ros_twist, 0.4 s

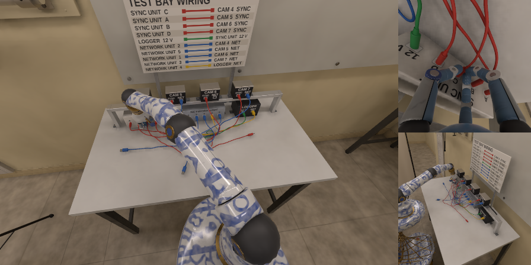R 682 346 853, 30 -1 -95, -17 98 -6, 5, tips 0 -13 146, 7 7 144, -4 8 145. Base. Head -8 50. Camera 15 140 1524, 64 -9 -76, -14 -99 0

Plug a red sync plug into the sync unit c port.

twist: {linear: {x: -0.016, y: 0.000, z: 0.000}, angular: {x: 0.00, y: 0.00, z: 0.00}}
gripper: {position: 0.012}
thumb: {thumb_x: 0.000, thumb_y: -0.005, thumb_z: 0.004}
index: {index_x: 0.004, index_y: 0.003, index_z: 0.004}
middle: {middle_x: -0.005, middle_y: 0.003, middle_z: 0.005}
cmd_vel: {linear: {x: 0.001, y: 0.000}, angular: {z: -0.002}}
head: {pan: 0.00, tilt: 0.00}
